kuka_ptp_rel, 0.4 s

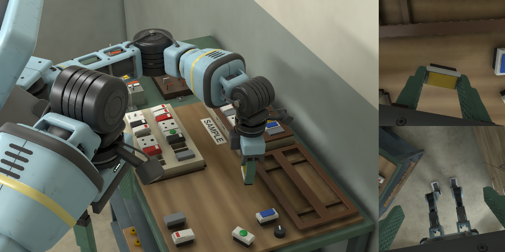R joints 143 18 -71 89 -64 115 -99, 428 -62 359, 0 0 -100, 0 -100 0, 110. L joints 116 64 -84 95 -91 93 55, 521 405 82, 0 -1 -100, 41 -91 1, 44. Torso joints 388. Base. Camera 726 -528 934, -28 75 -60, 94 34 -2

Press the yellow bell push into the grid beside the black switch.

R: PTP_REL {A1 -0.02, A2 0.04, A3 0.00, A4 -0.01, A5 -0.02, A6 0.01, A7 -0.06}
L: PTP_REL {A1 -0.45, A2 10.65, A3 1.81, A4 11.43, A5 1.14, A6 0.98, A7 -20.48}
L: GRIP(33.7)
